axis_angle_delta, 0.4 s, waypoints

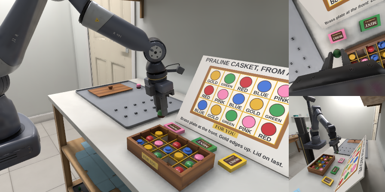R 523 -307 92, 18 -3 -98, -21 -98 -1, 27. Base. Camera 9 -754 393, 65 68 -34, 72 -69 1

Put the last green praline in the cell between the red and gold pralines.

position: -4.9 -7.3 -0.4; rotation: -0.30 0.08 0.95 1.7; gripper: 2.4
base: 0.0 0.0 0.0
